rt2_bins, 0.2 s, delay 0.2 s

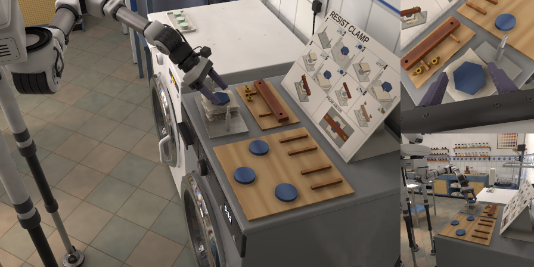R 746 -58 88, 57 -43 -70, -61 -80 0, 74. Base. Camera 352 -1051 848, 24 72 -65, 94 -33 -2

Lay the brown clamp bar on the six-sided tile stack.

0 159 126 132 130 124 90 123 128 128 128
